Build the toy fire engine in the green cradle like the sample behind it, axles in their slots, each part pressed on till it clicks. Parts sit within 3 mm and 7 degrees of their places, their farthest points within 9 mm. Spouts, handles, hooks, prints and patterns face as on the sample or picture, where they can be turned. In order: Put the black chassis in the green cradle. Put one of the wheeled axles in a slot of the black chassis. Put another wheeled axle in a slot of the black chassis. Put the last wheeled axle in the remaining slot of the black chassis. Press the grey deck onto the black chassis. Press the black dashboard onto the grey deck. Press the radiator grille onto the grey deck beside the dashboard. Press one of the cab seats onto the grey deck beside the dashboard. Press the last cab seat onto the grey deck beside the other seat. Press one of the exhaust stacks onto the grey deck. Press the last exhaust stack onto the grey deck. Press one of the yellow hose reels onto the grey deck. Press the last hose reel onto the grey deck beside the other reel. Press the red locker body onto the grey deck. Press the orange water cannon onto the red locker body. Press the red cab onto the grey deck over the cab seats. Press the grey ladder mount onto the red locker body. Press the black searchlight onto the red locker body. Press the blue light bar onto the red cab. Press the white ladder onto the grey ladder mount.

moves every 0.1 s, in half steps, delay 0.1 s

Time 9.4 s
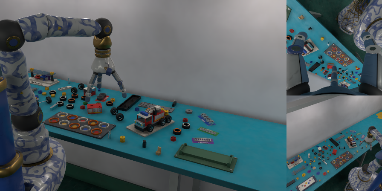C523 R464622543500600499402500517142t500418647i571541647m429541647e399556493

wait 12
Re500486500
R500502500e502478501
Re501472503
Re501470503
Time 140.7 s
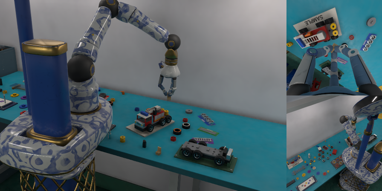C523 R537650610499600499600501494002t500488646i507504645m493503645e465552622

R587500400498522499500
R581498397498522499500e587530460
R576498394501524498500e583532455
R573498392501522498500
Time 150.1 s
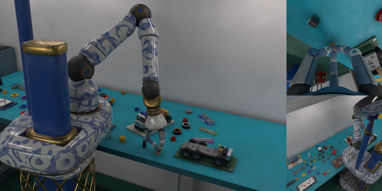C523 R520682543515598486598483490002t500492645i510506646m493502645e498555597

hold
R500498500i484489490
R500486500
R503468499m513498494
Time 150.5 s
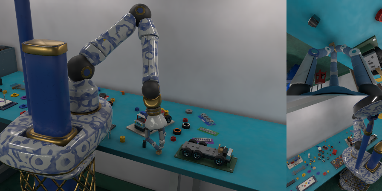C523 R520682543515598486598483490002t500492645i510506646m493502645e498554597

R514446496
R528430491500496500500
R549428486500478500500i484488489m513499493
R565434482500456500500
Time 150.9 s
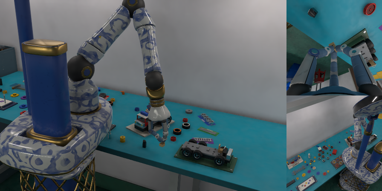C523 R524670542516598487598483493002t500492645i510506646m493503645e491545593

R571450480500440500500
R566468480501432498500e518496460
R566480480501428498500e530506455
R568488481501428498500e536514453
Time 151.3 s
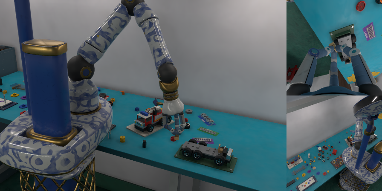C523 R539661538520598496592483535002t500492645i510506646m493503645e490541587

R568494481503428499500t501510495i484487489m513500494e539522451
R568496481503428499500e543528453
R568498481501428498500
R570500482500428500500
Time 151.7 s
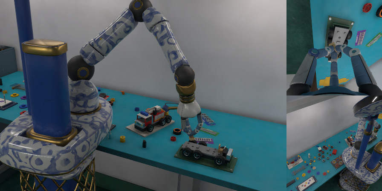C523 R553660535518598508562482577002t500492646i510506646m494503645e499546577

R570500482502428501500
R571498480502430501500
R571500480501434498500t501509495i484487488m513501494
R566504485501442498500
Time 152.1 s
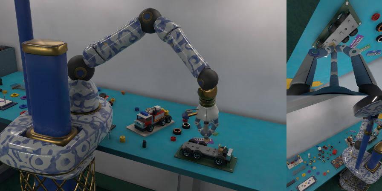C523 R568660531509598517516482597002t500492646i510506646m494503645e508555567

R555520488500460500500
R543536490500480500500t500510494i483490490m513493491
R524538495499494497500e519540490
R508528498e509520500
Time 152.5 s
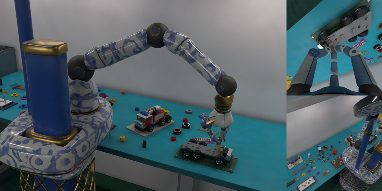C523 R578665529503598519491481598002t500492645i510506646m493502645e515567559

R502514501e504508505
hold
Ri484490490m513496492
hold
hold
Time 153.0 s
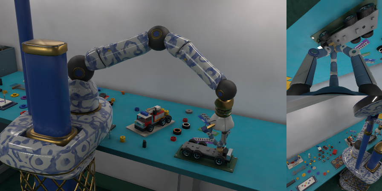C523 R579668529505598519491482598001t500492645i509506646m493502645e516570559

R501504498501496503500
R502508497500490504500
R504510498500490504500
R503508499501492503500i485489489
R501508498
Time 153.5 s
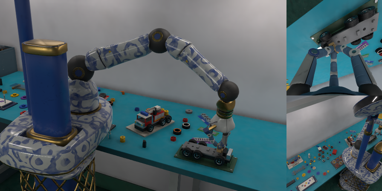C523 R579670528502598519487481597001t500492645i509506646m493502645e518572558

R501510498499498502500
R500510500
R502510501500498500500
R500512500
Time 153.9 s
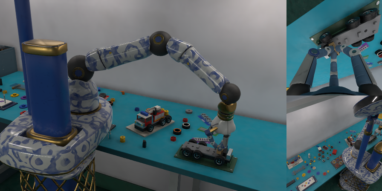C523 R579672528500598519485481597001t500492645i510506646m493502645e518575557

R500512500i485489490m514497492
hold
hold
R500510500t500513493i482486487m517495490
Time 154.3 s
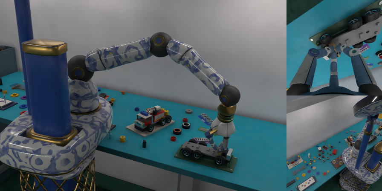C523 R580673528500598519484481597001t500492645i510506646m493502644e519576557

R500516500t500520487i473482478m525490481
R501522498i472481477m526490480
R503526499m525487479
R502524501t500519487i472482477
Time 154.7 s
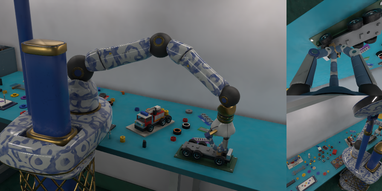C523 R580674528500598519484481597000t500494644i509507645m494502644e519576556

R502522501
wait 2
R502514501t500510494i485490491m513493491
R502508501t500500501i499500500m501500500
R501502503t500499500i501500500m499500500
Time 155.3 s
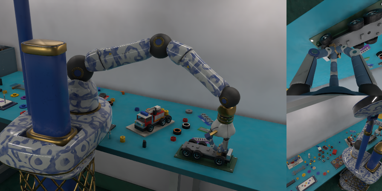C523 R580674528500598519484481597000t500494644i508508645m494502644e519577556

R501498503t500498500i501500500m499500500
Rt500498499m499501500
Rt500498499i501501499m498501499
Rt500492501i506503500m493505501
